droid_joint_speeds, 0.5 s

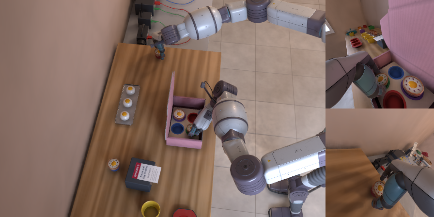R joints 89 39 -85 62 -137 78 -87, 898 -440 41, -1 0 -100, 48 -88 -1, 47, tips 21 12 154, 21 104 155, 9 54 93. L joints 88 25 -97 105 39 -109 161, 672 39 46, 33 -9 -94, -28 -96 -1, 26, tips 22 -26 153, 22 -89 154, 9 -55 81. Torso joints 524. Base. Camera 696 956 1582, 7 -55 -83, -99 -12 -1

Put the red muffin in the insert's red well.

[0.00, 0.00, 0.00, 0.00, 0.00, 0.00, 0.00, 0.72, 0.000, 0.022, 0.000, 0.000, -0.021, 0.000, 0.000, 0.000, 0.000, 0.00, 0.00, 0.00, 0.00, 0.00, 0.00, 0.00, 0.77, -0.002, 0.010, 0.000, 0.000, -0.011, 0.001, 0.000, 0.000, 0.000, 0.000, 0.000, 0.000, 0.000]
